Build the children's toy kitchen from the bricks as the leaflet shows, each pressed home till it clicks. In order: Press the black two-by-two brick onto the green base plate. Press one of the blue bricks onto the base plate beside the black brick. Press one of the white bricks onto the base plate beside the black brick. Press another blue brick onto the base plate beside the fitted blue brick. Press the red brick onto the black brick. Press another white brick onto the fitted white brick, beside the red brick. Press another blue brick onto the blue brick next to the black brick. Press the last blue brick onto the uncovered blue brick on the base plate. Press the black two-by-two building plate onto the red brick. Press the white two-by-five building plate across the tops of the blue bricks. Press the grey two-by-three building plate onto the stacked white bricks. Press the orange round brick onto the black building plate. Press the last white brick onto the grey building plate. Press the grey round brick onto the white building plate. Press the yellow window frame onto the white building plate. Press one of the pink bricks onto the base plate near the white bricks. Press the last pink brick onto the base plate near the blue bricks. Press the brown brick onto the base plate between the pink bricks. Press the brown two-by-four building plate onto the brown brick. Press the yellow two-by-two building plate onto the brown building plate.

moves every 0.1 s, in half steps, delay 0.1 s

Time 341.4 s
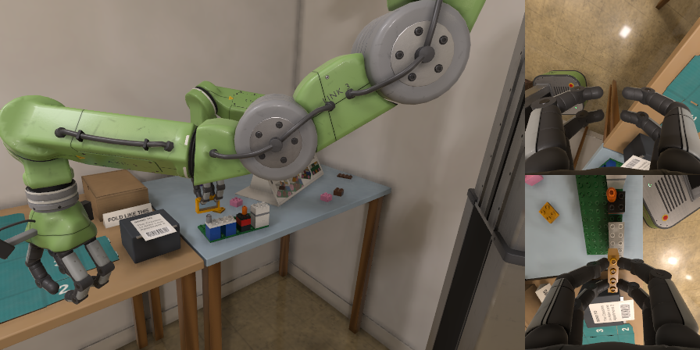C519 R466584442500600500553500415009t518489646i518514645m482513646r482488645e544522439 L429585350501600500409501541023t519519630i518480630m482481631r482519631e506520347

hold
hold
hold
R503498500 L503498500
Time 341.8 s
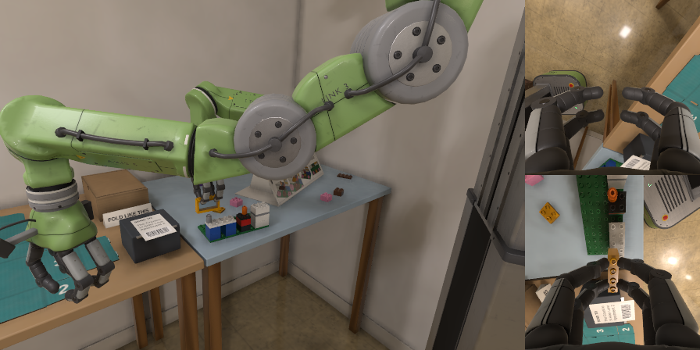C519 R466584442500600500553500415009t518489646i518514645m482513646r482488645e544523439 L429585350501600500409501541023t519519630i518480630m482481631r482519631e506520347

R503498500
hold
hold
R504492499
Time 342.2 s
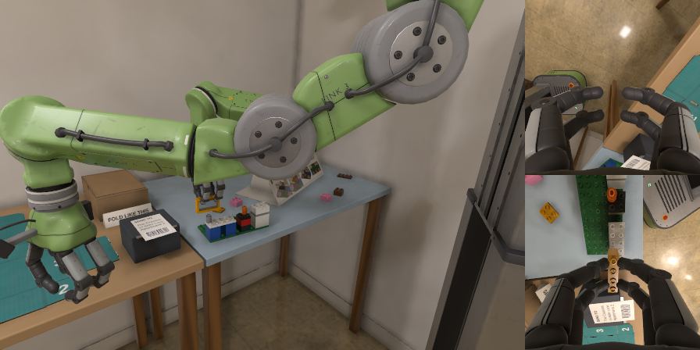C519 R466584442500600500553500415009t518489646i518514645m482513646r482488645e544523439 L429585350501600500409501541023t519519630i518480630m482481631r482519631e506520347

R508484501
R522478505
R538478507
R549498508
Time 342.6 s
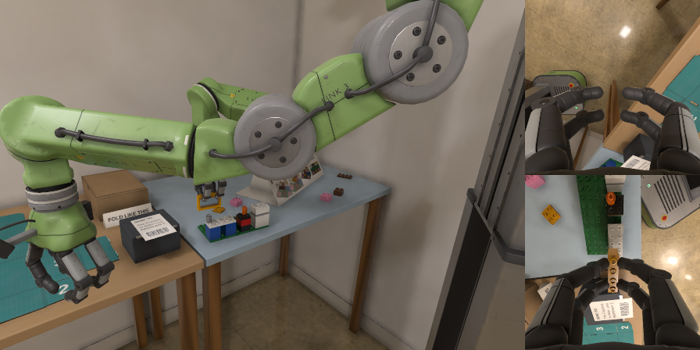C519 R469581442500600500553500415009t518489646i518514645m482513646r482488645e548524439 L429585350501600500409501541023t519519630i518480630m482481631r482519631e506520347

R552522508
R536538506
R515542503
R504536502
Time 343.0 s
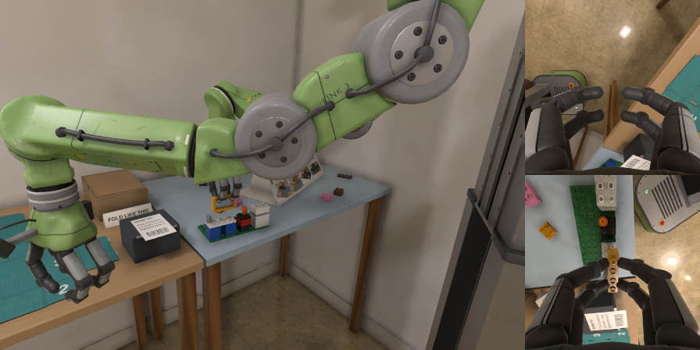C519 R478586443500600500553500415009t518489646i518514645m482513646r482488645e555528439 L429585350501600500409501541023t519519630i518480630m482481631r482519631e506520347

R500524500
R503512500500498500500
R503502500
hold
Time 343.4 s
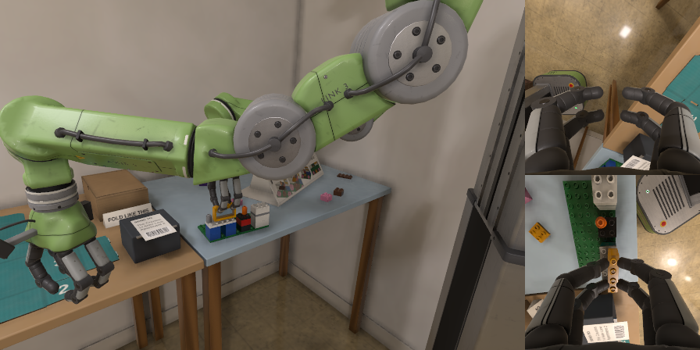C519 R477591443500600500553500415009t518489646i518514645m482513646r482488645e555528439 L429585350501600500409501541023t519519630i518480630m482481631r482519631e506520347

hold
hold
hold
hold
hold
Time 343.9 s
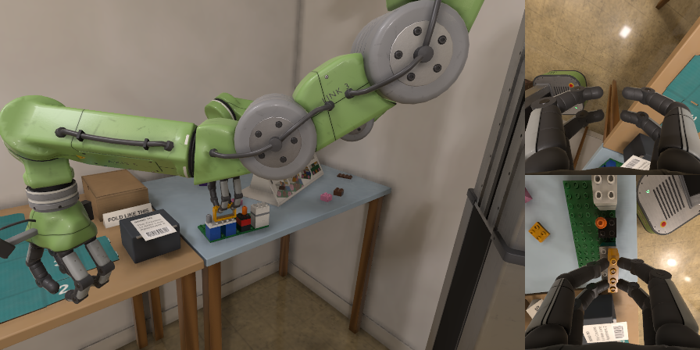C519 R478591443500600500554500416009t518489646i518514645m482513646r482488645e555528439 L429585350501600500409501541023t519519630i518480630m482481631r482519631e506520347

hold
R501500502497498500500
R500502503496494498500
R501502504
R504502502
